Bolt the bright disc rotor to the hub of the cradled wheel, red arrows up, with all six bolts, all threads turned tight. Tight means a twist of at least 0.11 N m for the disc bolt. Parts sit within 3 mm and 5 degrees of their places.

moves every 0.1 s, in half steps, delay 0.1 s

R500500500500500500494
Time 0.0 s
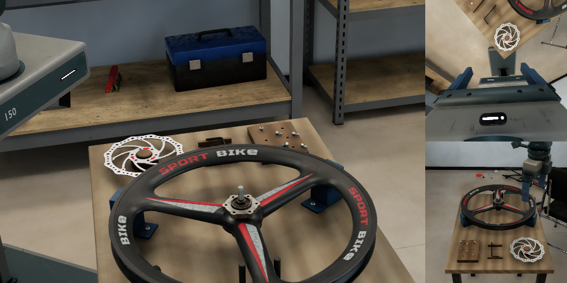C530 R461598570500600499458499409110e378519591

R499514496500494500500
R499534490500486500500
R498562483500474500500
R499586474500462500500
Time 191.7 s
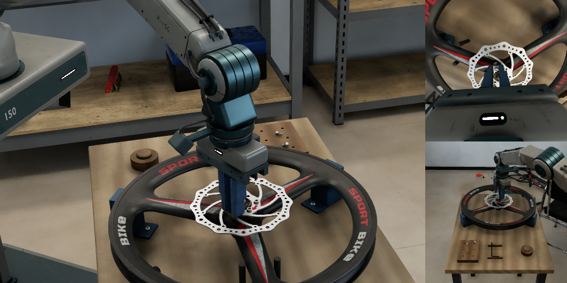C530 R503666475499600500435499576012e449583539

R500444500
R500438503500498500500
R502450514500490500508
R508470533500478500500
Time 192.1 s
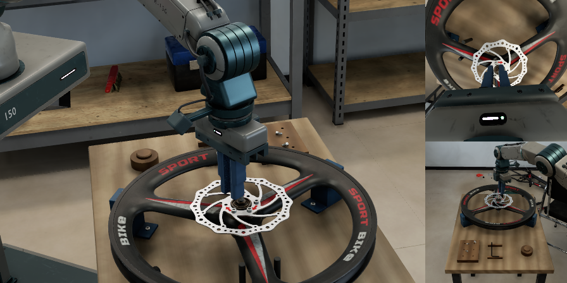C530 R503656475499600500435499576012e448578539

R515490562499462501500
R522502590499444501500
R526508611499430501500
R529510619499424501500
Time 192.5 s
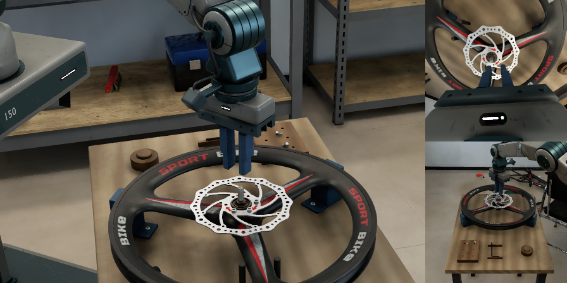C530 R506653487499600499417500556020e448570548

R529510622499422499500
R530510623499422499500
R529510622499422501500
R530512623499422501500
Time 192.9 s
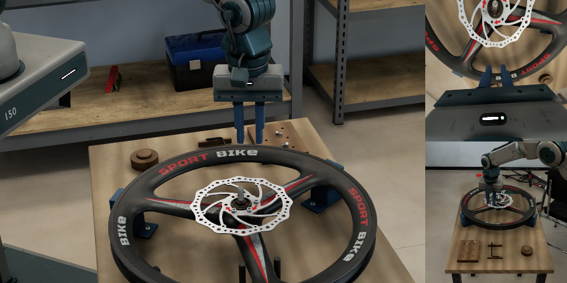C530 R512655513500600497400500503020e448560561

R530512623499422499500
R527510623499422499500
R527512620500424500500
R528516618500426500500
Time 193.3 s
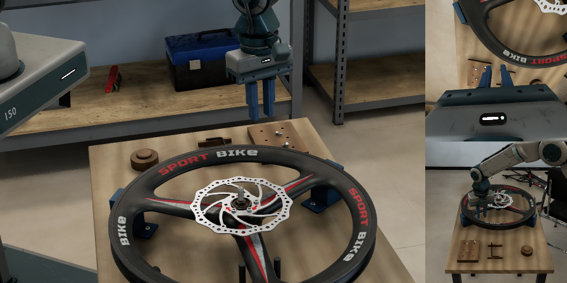C530 R518658539502600496415500448020e448555571

R527530605501432499500
R521550586501444499500
R515570565499456499500
R509580543499468499500
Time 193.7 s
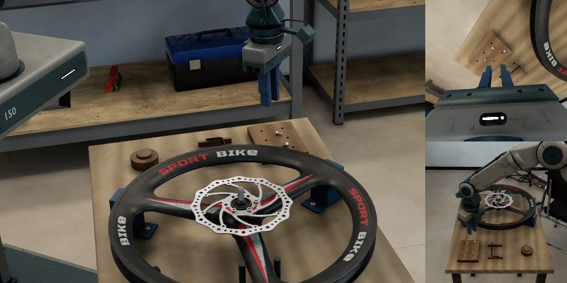C530 R524664561504600498450500413020e450557576

R506574527500480500500
R503558516500488500500
R502534509500492500500
R500514506
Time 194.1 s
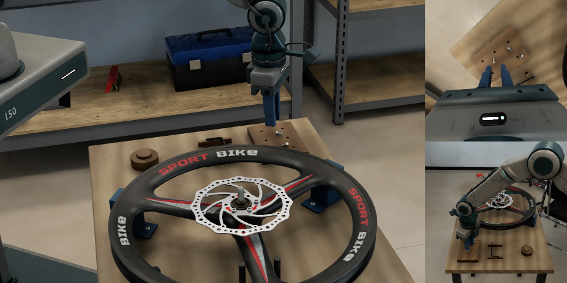C530 R525679568504600498466500406020e456565578

hold
hold
hold
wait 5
R503512497499496496497
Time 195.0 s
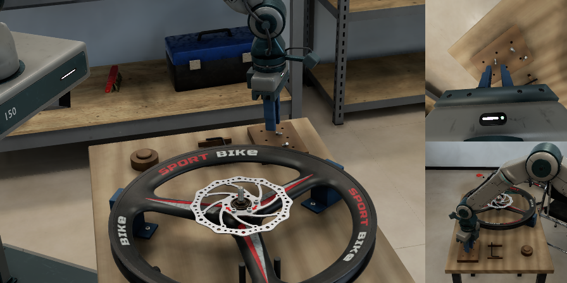C530 R525681568504600498467500405020e457566577

R503522497498492491500
R503524497
R503516500
R500510500499498499500
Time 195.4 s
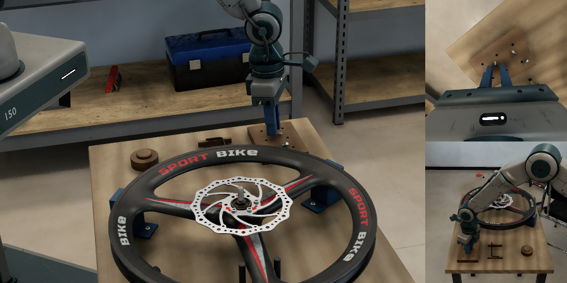C530 R526684568508600497471500404017e457567577

hold
hold
hold
R500500500501500501483
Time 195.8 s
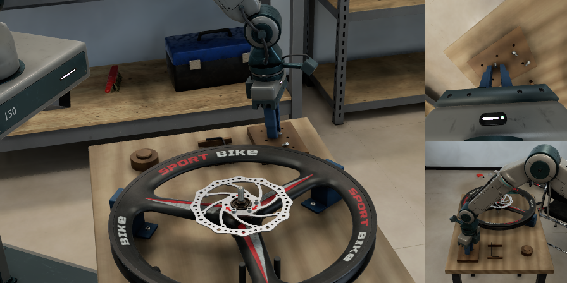C530 R526686568509600497472500404017e457567577

hold
R500500500500500500500
hold
hold
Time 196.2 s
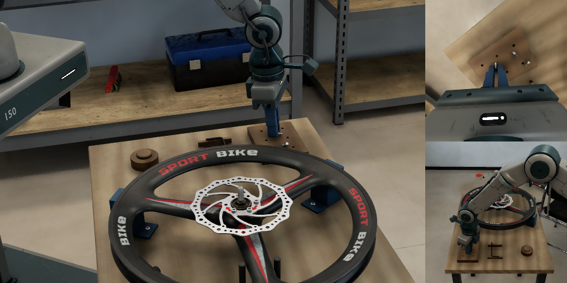C530 R526686568509600497472500404007e458567577

hold
R500498500
R501492499
R500472497500498500500
R498448491501494501500
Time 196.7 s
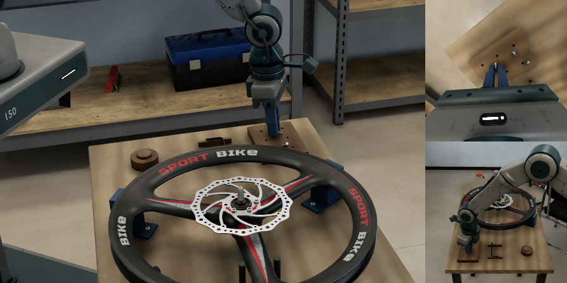C530 R526684568508600497472500404007e457567577

R495422480501480504500
R492410464503464506500
R488418444501448507500
R486438427500436506500
